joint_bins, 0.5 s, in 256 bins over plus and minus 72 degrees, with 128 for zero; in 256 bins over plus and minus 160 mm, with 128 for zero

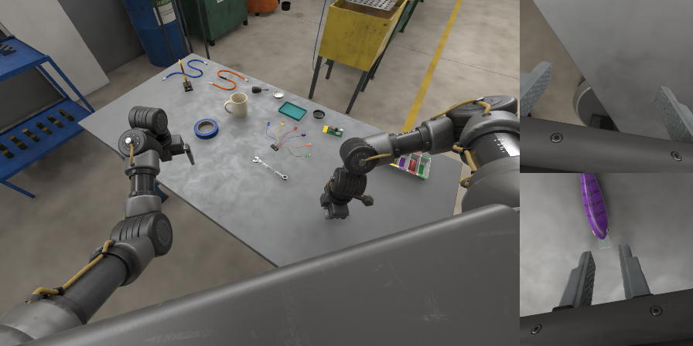R joints 68 51 -112 120 -61 -31 79, 333 -325 29, 0 0 -100, -96 27 0, 27. L joints 37 -9 1 73 -22 -112 25, 613 162 117, 0 0 -100, 0 -100 0, 110. Torso joints 900. Base. Camera 118 -18 723, 53 -14 -84, -26 -97 0

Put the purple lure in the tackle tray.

125 127 128 124 131 127 125 62 128 128 128 128 128 128 128 255 128 128 128 128
